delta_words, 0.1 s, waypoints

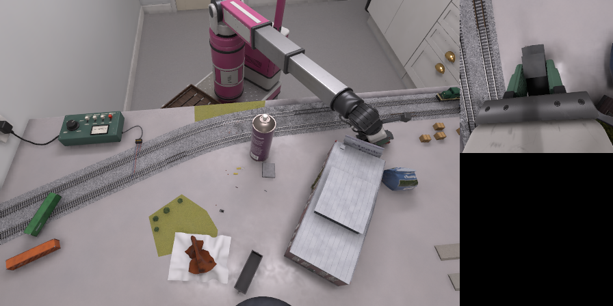R 540 788 530, 67 74 9, 12 0 -99, 35. Camera 832, -2 86 51, 100 2 0

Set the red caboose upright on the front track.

R right 5 up 14 away 11 tipaway 0 close 10
